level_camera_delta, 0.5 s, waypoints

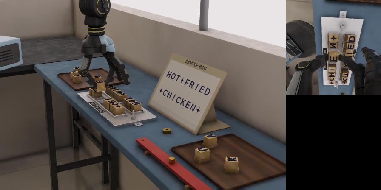R -155 452 1453, 3 100 1, 89 -3 46, 24, tips 0 -25 176, 30 95 177, 0 23 178, -30 95 176. Camera 535, 0 33 95, 100 0 0

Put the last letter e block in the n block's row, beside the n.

R500505499500499500485t500513496i500500500m500481493
